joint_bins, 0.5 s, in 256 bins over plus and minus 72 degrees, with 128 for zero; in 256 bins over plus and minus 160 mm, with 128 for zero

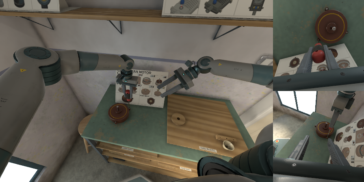R joints 87 80 -97 114 -48 51 -67, 512 -297 1150, 13 77 -62, 99 -17 0, 60. L joints 97 -4 -112 73 -77 71 41, 626 -117 1048, 0 1 -100, 53 85 1, 33. Torso joints 860. Base. Camera 134 -28 1588, 68 -21 -70, -29 -96 0

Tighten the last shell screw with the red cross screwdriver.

128 128 128 128 128 128 128 120 133 125 119 128 137 121 229 45 128 128 128 128
